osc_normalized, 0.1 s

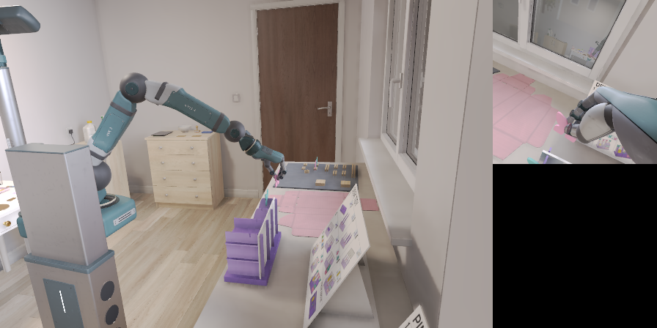R 352 -579 272, 34 -5 -94, 2 -100 7, 0, tips 16 40 124, 22 53 125, 4 53 125. Base. Camera -814 -907 669, 90 34 -28, 34 -94 -5

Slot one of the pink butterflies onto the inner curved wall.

[0.000, 0.000, 0.000, 0.000, 0.000, 0.000, 0.99, 0.000, 0.000, 0.000, 0.000, 0.000, 0.000, 0.000, 0.000, 0.000, -0.088, 0.000, -0.002]
